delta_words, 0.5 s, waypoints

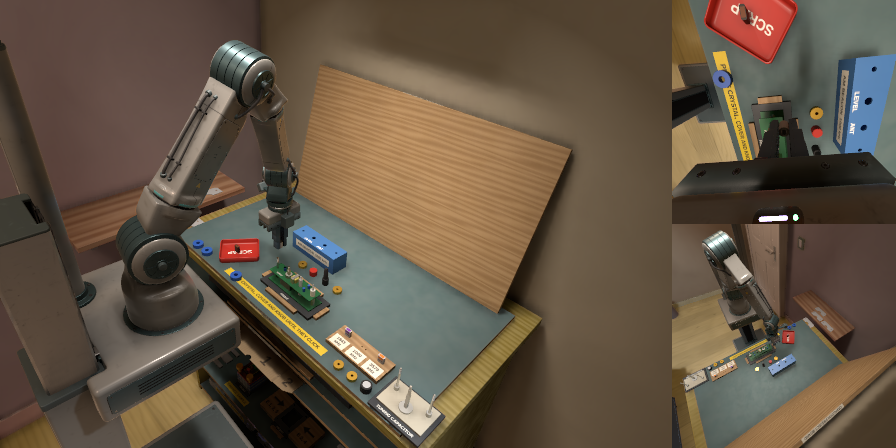R -109 762 1025, 1 100 1, 72 -1 70, 12. Base. Camera 1700, 4 56 83, 100 -7 0

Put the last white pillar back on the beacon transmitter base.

R left 12 down 9 near 26 tipaway 0 close 3 B500500500
